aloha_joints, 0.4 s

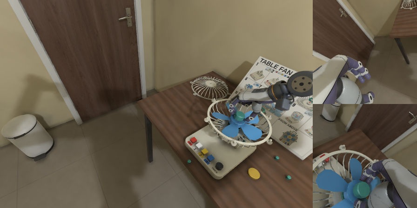R joints 92 58 -98 94 104 -49 -24, 585 -239 192, 0 -1 -100, 59 81 -1, 42, tips 15 18 125, 24 75 125, 7 76 125, -10 41 66, -21 39 60. L joints 90 118 -46 127 110 -88 15, 280 449 426, 0 -1 -100, -100 0 0, 26, tips 15 -26 124, 24 -67 126, 6 -67 125, -10 -40 66, -22 -39 59. Torso joints 681. Base. Head 10 44. Camera 131 14 637, 71 13 -69, 17 -98 0
[1.578, 2.061, -0.808, 2.218, 1.913, -1.537, 0.263, 0.28, 0.015, -0.026, 0.124, 0.024, -0.067, 0.126, 0.006, -0.067, 0.125, -0.010, -0.040, 0.066, -0.022, -0.039, 0.059, 1.603, 1.006, -1.712, 1.639, 1.823, -0.856, -0.412, 0.44, 0.015, 0.018, 0.125, 0.024, 0.075, 0.125, 0.007, 0.076, 0.125, -0.010, 0.041, 0.066, -0.021, 0.039, 0.060, 0.681, 0.000, 0.000, 0.000, 0.175, 0.764]

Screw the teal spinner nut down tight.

[1.578, 2.063, -0.814, 2.220, 1.911, -1.532, 0.262, 0.28, 0.015, -0.026, 0.124, 0.024, -0.067, 0.126, 0.006, -0.068, 0.125, -0.010, -0.040, 0.066, -0.021, -0.039, 0.059, 1.505, 0.781, -1.567, 1.211, 2.178, -1.401, -1.434, 0.45, 0.014, 0.017, 0.125, 0.024, 0.075, 0.125, 0.007, 0.075, 0.125, -0.010, 0.041, 0.065, -0.021, 0.039, 0.059, 0.682, 0.000, 0.000, 0.000, 0.175, 0.764]
